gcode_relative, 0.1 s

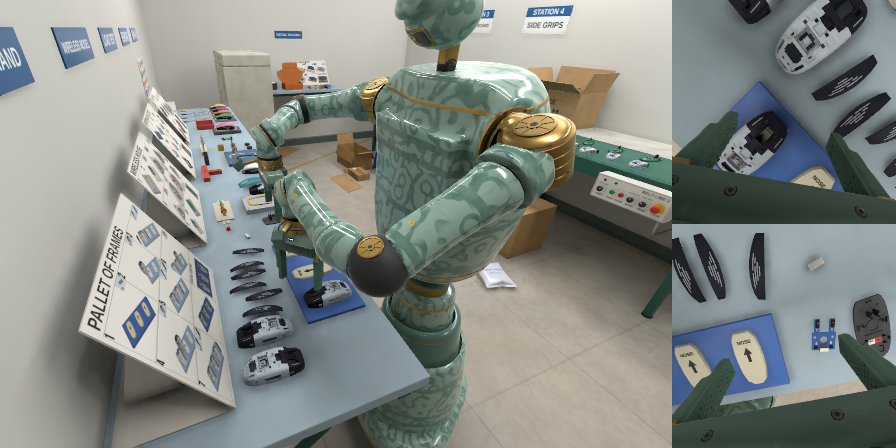R 379 -284 132, 0 0 -100, 0 -100 0, 110. L 394 5 84, 6 19 -98, 56 -82 -13, 94. Base. Camera 564 584 583, -35 -79 -51, -92 40 2

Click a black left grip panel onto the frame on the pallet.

T2 G91 G1 X19.3 Y-0.9 Z-1.4 A2.0 B-3.9 C9.6 S102.6
